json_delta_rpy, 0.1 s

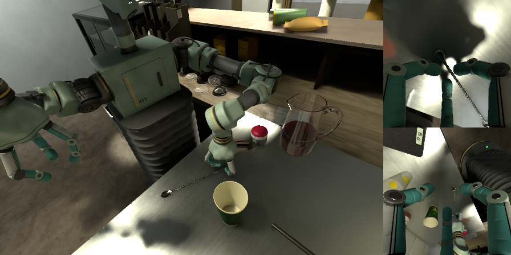R 379 -332 1239, 0 1 -100, -65 76 0, 47, tips 0 -32 147, 27 16 146, -27 16 146. L 449 57 920, -1 0 -100, 97 -25 -1, 21, tips 0 19 133, 16 -9 132, -16 -9 132. Camera 769 -218 1519, -65 35 -68, 59 79 -15

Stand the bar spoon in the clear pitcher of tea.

{"right": {"grip": 0.34}, "left": {"position": {"x": -0.2, "y": 0.1, "z": -3.3}}}
